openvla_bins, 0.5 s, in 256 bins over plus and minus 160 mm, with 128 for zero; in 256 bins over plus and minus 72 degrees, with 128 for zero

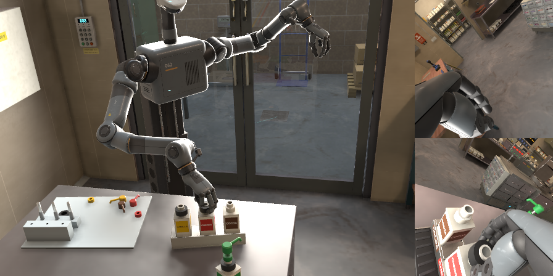R -6 242 1524, 8 89 44, 66 28 -69, 36, tips 16 20 124, 26 72 125, 6 73 125, -13 40 59. L 499 -378 1919, 7 90 44, -87 -16 46, 5, tips 17 -36 124, 24 -57 125, 6 -57 125, -13 -40 67. Base. Camera 1906, -7 -90 -43

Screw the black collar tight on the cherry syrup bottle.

128 129 127 135 218 172 57 128 128 128 128 128 128 128 128 128 128 129 127 128 128 128 128 128 128 13 128 128 128 128 128 128 128 128 128 128 128 128 128 128 128
